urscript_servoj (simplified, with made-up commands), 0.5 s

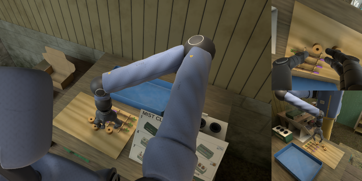R joints 99 15 -114 124 -68 -14 107, 562 45 81, 14 5 -99, 0 100 5, 51, tips 0 -37 177, 15 36 178, -15 36 178. Torso joints 791. Base. Camera -39 -230 1068, 67 13 -74, 18 -98 -1
servoj([1.7195, 0.2583, -1.9849, 2.1692, -1.1796, -0.2390, 1.8703])
rq_move(169)
set_thumb([0.000, -0.037, 0.177])
set_index([0.015, 0.036, 0.178])
set_middle([-0.015, 0.036, 0.178])
set_torso([0.791])
set_base([0.000, 0.000, 0.0000])

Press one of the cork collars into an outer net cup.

servoj([1.6611, 0.2259, -2.0240, 2.0908, -1.1720, -0.2217, 1.8307])
rq_move(170)
set_torso([0.797])
set_base([0.000, 0.000, -0.0003])
